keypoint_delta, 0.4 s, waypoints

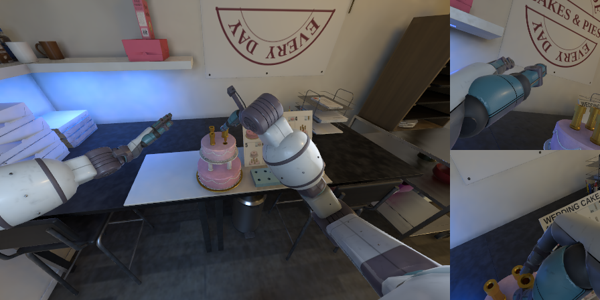R 5 303 562, -63 68 37, 52 1 86, 6, tips 21 40 152, 24 78 155, 9 56 78. L -226 375 540, 81 48 33, 8 46 -89, 58, tips 88 -109 107, 46 -181 114, 8 -193 122. Base. Head -18 37. Camera 1473, 0 61 79, 100 0 0

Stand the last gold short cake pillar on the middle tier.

R493511497509504508503503498t502512496i502488496m500500500 L500501500499497504500501496t501500500m500499498 B500500500 E500500
